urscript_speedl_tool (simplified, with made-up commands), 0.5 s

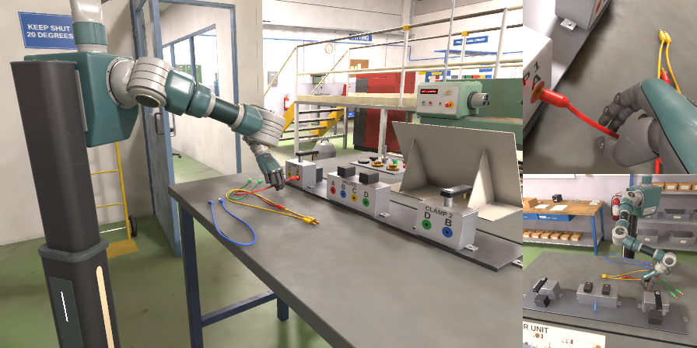R 55 386 1258, 15 97 18, 45 9 -89, 10, tips 15 34 124, 24 61 125, 6 58 125, -10 40 66, -21 39 59. Base. Camera 415, -1 26 97, 100 2 0

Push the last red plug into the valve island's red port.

speedl(in_tool([-0.126, 0.004, -0.054, -0.04, 0.01, 0.02]), a=5)
rq_move(255)
set_thumb([-0.001, 0.013, 0.000])
set_index([0.000, -0.015, 0.000])
set_middle([0.000, -0.017, 0.001])
set_ring([0.000, 0.000, 0.000])
set_little([0.000, 0.000, 0.000])
set_base([0.000, 0.000, 0.000])
